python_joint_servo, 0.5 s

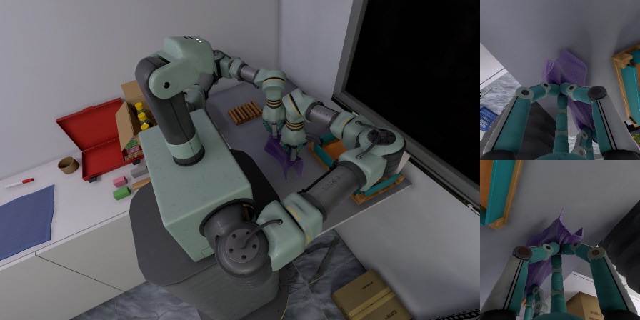R joints 93 -5 -97 97 -119 100 71, 384 122 147, 0 0 -100, -100 2 0, 7, tips 0 -10 144, 8 7 143, -14 1 144. L joints 83 58 -86 128 -131 111 33, 388 265 143, 0 0 -100, 100 -2 0, 5, tips 0 9 144, 5 -5 141, -15 -4 145. Torso joints 471. Base. Camera 20 -358 851, 19 61 -77, 90 -43 -12
right.servo_j([1.616, -0.080, -1.688, 1.687, -2.080, 1.739, 1.245])
right.gripper.move(0.007)
right.move_thumb(0.000, -0.010, 0.144)
right.move_index(0.008, 0.007, 0.143)
right.move_middle(-0.014, 0.001, 0.144)
left.servo_j([1.442, 1.010, -1.496, 2.227, -2.282, 1.940, 0.569])
left.gripper.move(0.005)
left.move_thumb(0.000, 0.009, 0.144)
left.move_index(0.005, -0.005, 0.141)
left.move_middle(-0.015, -0.004, 0.145)
torso.move(0.471)
base.move(0.000, 0.000, 0.000)

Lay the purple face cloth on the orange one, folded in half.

right.servo_j([1.645, 0.262, -1.737, 1.833, -2.064, 1.706, 1.062])
right.gripper.move(0.004)
right.move_thumb(0.000, 0.005, 0.136)
right.move_index(-0.011, -0.006, 0.129)
right.move_middle(0.011, -0.006, 0.129)
left.servo_j([1.462, 0.611, -1.518, 1.986, -2.304, 1.963, 0.719])
left.gripper.move(0.003)
left.move_thumb(0.000, -0.006, 0.135)
left.move_index(-0.008, 0.005, 0.131)
left.move_middle(0.011, 0.006, 0.129)
